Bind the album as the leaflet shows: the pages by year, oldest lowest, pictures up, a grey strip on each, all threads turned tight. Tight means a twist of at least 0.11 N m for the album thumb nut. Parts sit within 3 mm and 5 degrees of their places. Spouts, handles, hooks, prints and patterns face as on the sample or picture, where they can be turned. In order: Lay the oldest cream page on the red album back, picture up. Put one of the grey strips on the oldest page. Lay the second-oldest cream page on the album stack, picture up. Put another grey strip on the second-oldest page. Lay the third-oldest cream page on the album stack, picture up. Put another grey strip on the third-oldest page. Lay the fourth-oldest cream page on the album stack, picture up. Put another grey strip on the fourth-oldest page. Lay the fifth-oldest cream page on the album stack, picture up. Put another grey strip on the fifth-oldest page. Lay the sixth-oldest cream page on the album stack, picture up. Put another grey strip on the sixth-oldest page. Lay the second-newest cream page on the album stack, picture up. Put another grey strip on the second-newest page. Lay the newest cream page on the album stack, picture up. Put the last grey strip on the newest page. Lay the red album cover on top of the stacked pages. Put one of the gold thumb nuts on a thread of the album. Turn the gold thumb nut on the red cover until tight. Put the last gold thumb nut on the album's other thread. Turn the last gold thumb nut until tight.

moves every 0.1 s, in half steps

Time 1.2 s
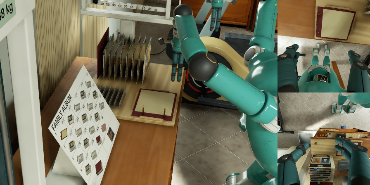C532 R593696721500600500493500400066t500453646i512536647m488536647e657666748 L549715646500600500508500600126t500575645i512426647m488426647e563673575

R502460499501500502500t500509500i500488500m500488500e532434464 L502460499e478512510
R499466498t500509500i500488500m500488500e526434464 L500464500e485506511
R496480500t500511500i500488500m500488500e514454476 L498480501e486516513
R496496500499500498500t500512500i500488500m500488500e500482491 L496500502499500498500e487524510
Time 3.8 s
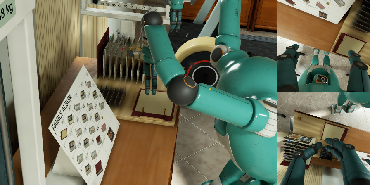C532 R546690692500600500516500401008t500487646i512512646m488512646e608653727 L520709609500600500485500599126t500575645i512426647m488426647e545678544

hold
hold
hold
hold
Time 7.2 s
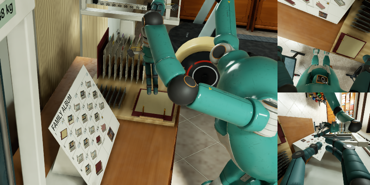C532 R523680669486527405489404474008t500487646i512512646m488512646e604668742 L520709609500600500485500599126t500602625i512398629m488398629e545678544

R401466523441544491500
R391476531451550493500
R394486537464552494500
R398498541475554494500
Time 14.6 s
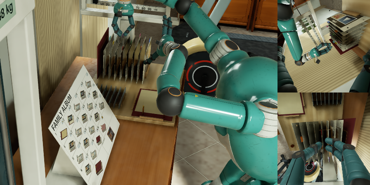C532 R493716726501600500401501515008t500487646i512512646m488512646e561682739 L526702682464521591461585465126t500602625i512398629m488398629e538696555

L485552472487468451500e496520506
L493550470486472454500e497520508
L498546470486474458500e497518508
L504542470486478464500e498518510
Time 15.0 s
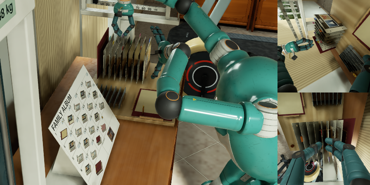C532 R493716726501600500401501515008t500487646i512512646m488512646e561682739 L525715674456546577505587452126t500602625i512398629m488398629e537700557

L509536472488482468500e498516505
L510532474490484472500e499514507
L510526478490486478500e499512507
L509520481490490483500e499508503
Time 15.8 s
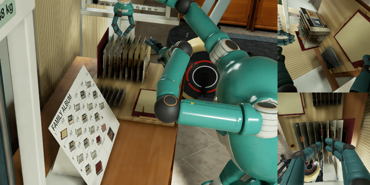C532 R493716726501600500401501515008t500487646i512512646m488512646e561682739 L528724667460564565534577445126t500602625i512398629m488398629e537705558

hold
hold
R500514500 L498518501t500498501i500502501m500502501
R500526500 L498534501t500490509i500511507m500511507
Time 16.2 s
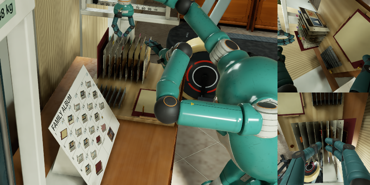C532 R493718726501600500401501515008t500487646i512512646m488512646e561683739 L528726667460565565534576445126t500601626i512400630m488400630e537705558

R500536500 L501536502t500497503i500502502m500502502
R500540500 L500528500501500502500t500489508i500508506m500508506
R502532499 L500516500t500495504i500504502m500504502
R502522499 Li500503501m500503501
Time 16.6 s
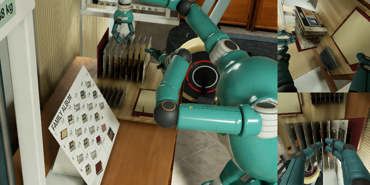C532 R493725726501600500401501515008t500487646i512512646m488512646e563685741 L528731667460564566533577445126t500592634i512408635m488408635e537710557

R500510500 Li500502500m500502500
Lt500495503i500501501m500501501
Lt500485508i500510505m500510505
Lt500497502i500503502m500503502
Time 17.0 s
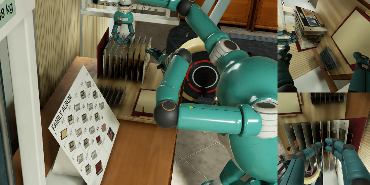C532 R493726726501600500401501515008t500487646i512512646m488512646e563685741 L528731667460564566533577445126t500583639i512413638m488413638e537710557

Lt500505497i500499499m500499499
Lt500509495i500496498m500496498
hold
hold
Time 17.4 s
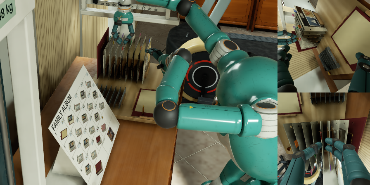C532 R493726726501600500401501515008t500487646i512512646m488512646e563685741 L528731667460564566533577445126t500591635i512410636m488410636e537710557

R502514499
R504526500501500497500
R505532502
R505532502
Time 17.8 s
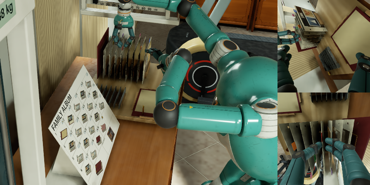C532 R494731726502600501401502515008t500487646i512512646m488512646e564686742 L528731667460564566533577445126t500591635i512409636m488409636e537710557

R505530502
R504522500499500498500
R502514499
R500506500
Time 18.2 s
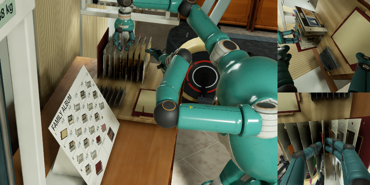C532 R495735726502600500401502515007t500487646i512511646m488511646e565687742 L528731667460564566533577445126t500591635i512409636m488409636e537710557

hold
Rt500505500i500497501m500497501
Ri500496501m500496501
Rt500506500i500495500m500496500 L498500501
Rt500501499i500499499m500499499
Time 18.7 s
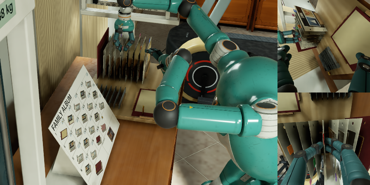C532 R495735727503600500401503515001t500491646i512509647m488509647e565687743 L528731667460564566533577445126t500591635i512409636m488409636e537710557

Rt500509495i500493496m500493496
Rt500517490i500486493m500486493
Rt500523487i500482491m500482491
Ri500483492m500483492
Rt500521488
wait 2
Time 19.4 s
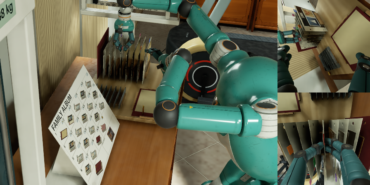C532 R495735727503600501401503515000t500493645i512508646m488508646e565687743 L528731667460564566533577445126t500591635i512409636m488409636e537710557

R500480500
R500460500
R501444497
R500440489
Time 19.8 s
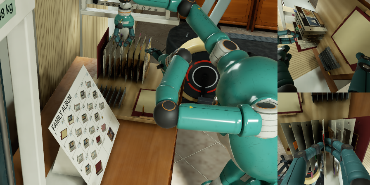C532 R495728726503600500401503515000t500493645i512508646m488508646e564686742 L528731667460564566533577445126t500591635i512409636m488409636e537710557

R495452459e480480480
R489470426
R488484405
R487496396
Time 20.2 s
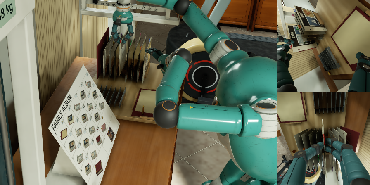C532 R492720713503600501401503515000t500493645i512508646m488508646e558682737 L528731667460564566533577445126t500591635i512409636m488409636e537710557

R486500395
R486500395
R486500395e456482452
R486500395e459482448
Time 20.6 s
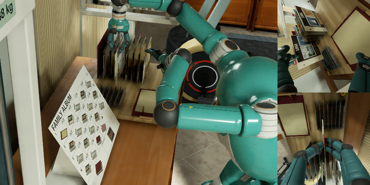C532 R489720692503600501401502515000t500493645i512508646m488508646e549680727 L528731667460564565533577445126t500591635i512409636m488409636e537710557

R486498395499500498500e456486441
R488500400498502496500e458490440
R501500434494512492500
R517502468489522485500
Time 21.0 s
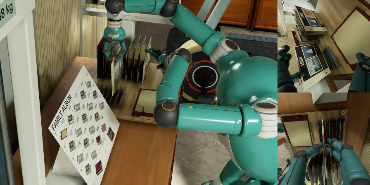C532 R487720670506600499402506519000t500493645i512508646m488508646e540677716 L528731667460564566533577445126t500591635i512409636m488409636e537710557

R523502498487526482500
R525502511487528480500
R526502515487528480500
R528504514487528480500
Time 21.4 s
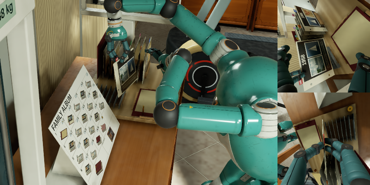C532 R493721670518597487410522537000t500493645i512508646m488508646e542679719 L528731667460564566533577445126t500591635i512409636m488409636e537710557

R528504514487528480500
R526502515488526479500
R526502515488526479500
R528504514487528480500
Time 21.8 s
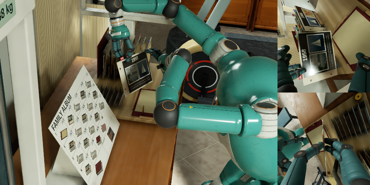C532 R498721672528593475422537550000t500493645i512508646m488508646e545682725 L528731667460564566533577445126t500591635i512409636m488409636e537710557

R528504514487528480500
R528504514488528479500
R527504512488528479500
R526504515487528482500
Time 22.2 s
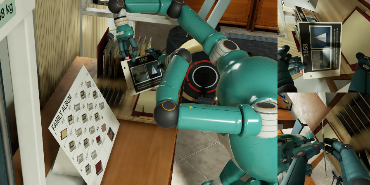C532 R504722675534585460441552561000t500493645i512508646m488508646e551685732 L528731667460564566533577445126t500591635i512409636m488409636e537710557

R524502514488524483500
R520502511491520484500
R514502507495514489500
R509502505497508493500
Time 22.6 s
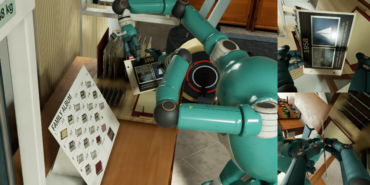C532 R509723677535578447459563566000t500493645i512508646m488508646e557686737 L528731667460564566533577445126t500591635i512409636m488409636e537710557

hold
R503500501499502498500
hold
hold
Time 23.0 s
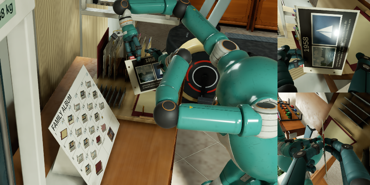C532 R510723677535576446462565566000t500493645i512508646m488508646e558687738 L528731667460564566533577445126t500591635i512409636m488409636e537710557

hold
L497510508498498501500
L492518517494498501500
L489522520494500501500
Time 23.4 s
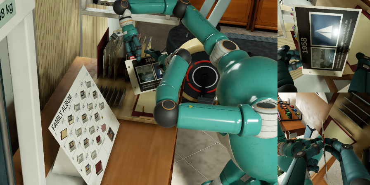C532 R510723677535576446462565566000t500493645i512508646m488508646e558687738 L527733669459565564534576444126t500591635i512409636m488409636e537710560

L487522521
L490520517
Rt500520489m500482491 L492514512
L496506506
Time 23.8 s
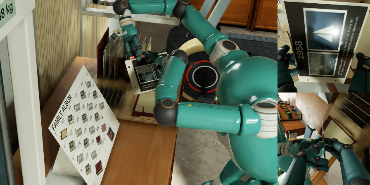C532 R510723677535576446462565566000t500493645i512508646m488508646e558687738 L525737672459566563533575443126t500591635i512409636m488409636e537712563

L499502503
hold
hold
Lt500491506i500509506m500509506
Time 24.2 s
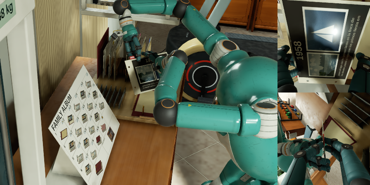C532 R510723677535576446462565566000t500493645i512507646m488508646e558687738 L525738673459566563533575443126t500591635i512410636m488410636e537712563

Lt500487509i500513509m500513509
Lt500492506i500509506m500509506
Lt500498501i500502501m500502501
Lt500493503i500505502m500506502
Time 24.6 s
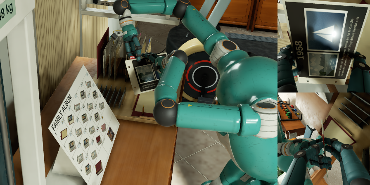C532 R510723677535576446462565566000t500493645i512507646m488508646e558687738 L525737673459566563533575443126t500585640i512416641m488416641e537712563

Lt500486505i500510503m500510503
Li500510504m500511504
Lt500484506i500513505m500513505
Lm500513506
hold
Lt500486506
Rt500511495i500492497m500490496
Rt500499500i500499500m500499500
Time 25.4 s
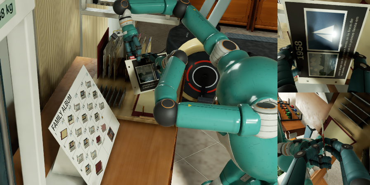C532 R510723677535576446462565566000t500492645i512507646m488508646e558687738 L525738672459566563533575443126t500582641i512418641m488418641e537712563

Rt500499500i500501500m500501500
Rt500498500i500503500m500502500
Rt500497499i500504499m500503499
Rm500503499
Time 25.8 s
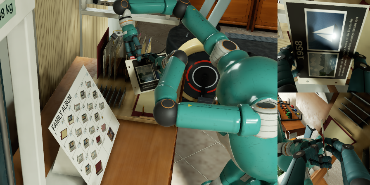C532 R510723677535576446462565566004t500490645i512510646m488511647e558687738 L525738672459566563533575443126t500582641i512418641m488418641e537712563

hold
Rt500499500i500501500
R496494506t500496501i500504501m500504501
R489480516t500495501i500505501
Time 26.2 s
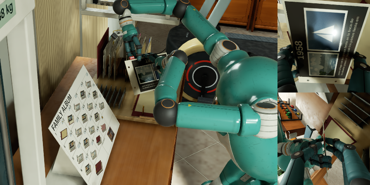C532 R510723677535576446462565566009t500487644i512512646m488513646e558687738 L525738672459566563533575443126t500583641i512418641m488418641e537712563

R480466524501498502500
R471460533502496504500e483484481
R457474532503490507500m500501500 L502500499497498499500
R444504521508480514500t500499500 L504502498496494495500
